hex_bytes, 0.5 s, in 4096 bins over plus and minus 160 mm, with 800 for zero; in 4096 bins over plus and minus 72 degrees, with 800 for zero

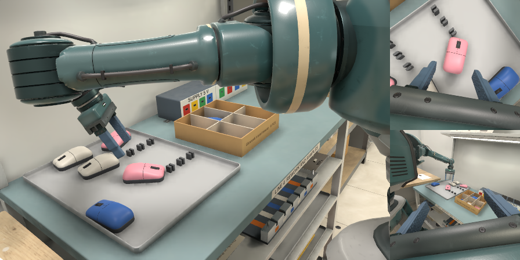R 568 131 747, -100 7 2, 0 -38 93, 110. L -204 354 721, 44 90 1, 0 1 -100, 72. Base. Camera 455, -3 41 91, 100 7 0

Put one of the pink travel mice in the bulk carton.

8008008008008008000007F38038BF7FA7FE80657C800800800
